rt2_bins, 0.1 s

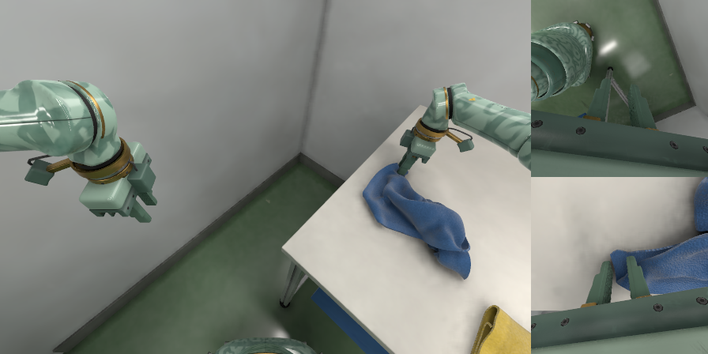R 590 -409 816, -7 4 -100, -89 44 8, 21. L 370 223 955, 1 0 -100, 100 0 1, 26. Base. Head 0 52. Camera 159 0 1321, 62 0 -79, 0 -100 0

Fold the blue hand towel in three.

0 128 128 127 127 128 128 213 128 128 128 128 128 128 195 128 128 128 128 128
